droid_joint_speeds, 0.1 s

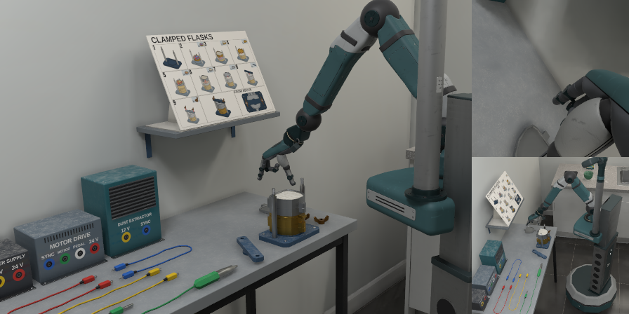R joints -28 28 120 -8 -12, 527 260 138, 11 -8 -99, 79 61 3, 71, tips 15 -12 123, 16 104 124, 6 44 74. Torso joints 699. Base. Camera -972 971 615, 91 -35 -23, -37 -93 -4

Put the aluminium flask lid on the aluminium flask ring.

[0.20, 0.54, -0.43, -0.14, -0.59, 0.26, 0.000, 0.000, 0.000, 0.000, 0.000, 0.000, 0.000, 0.000, 0.000, 0.000, 0.000, 0.000, 0.00]
